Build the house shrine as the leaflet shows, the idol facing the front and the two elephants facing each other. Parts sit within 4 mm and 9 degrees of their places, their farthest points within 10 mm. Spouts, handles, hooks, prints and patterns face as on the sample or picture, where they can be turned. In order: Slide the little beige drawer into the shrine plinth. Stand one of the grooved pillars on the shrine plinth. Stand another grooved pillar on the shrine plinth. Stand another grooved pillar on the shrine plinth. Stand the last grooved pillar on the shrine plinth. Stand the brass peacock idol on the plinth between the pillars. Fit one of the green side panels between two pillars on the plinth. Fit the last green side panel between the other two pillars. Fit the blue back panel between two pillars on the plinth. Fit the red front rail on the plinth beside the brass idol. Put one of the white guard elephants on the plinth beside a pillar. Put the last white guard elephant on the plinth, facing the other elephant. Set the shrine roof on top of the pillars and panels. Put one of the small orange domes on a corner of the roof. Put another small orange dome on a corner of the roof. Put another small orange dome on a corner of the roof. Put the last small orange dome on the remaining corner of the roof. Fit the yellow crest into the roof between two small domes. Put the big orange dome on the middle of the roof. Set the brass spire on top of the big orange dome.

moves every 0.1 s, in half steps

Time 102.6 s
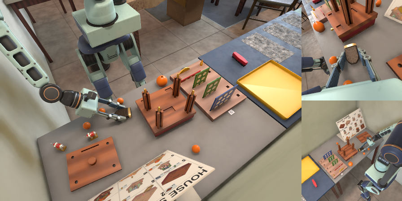C554 R460658346573568510515499401046e380539380

hold
hold
R500486500
R500472500
R500464500
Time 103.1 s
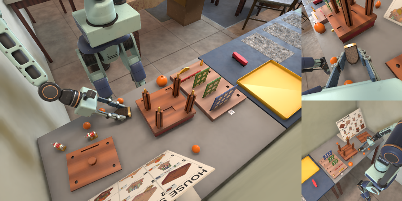C554 R460655346573568510514499401046e380537381

R500464500503502504500
R500460498513506512500
R504462499523508524500
R506476499535514540500
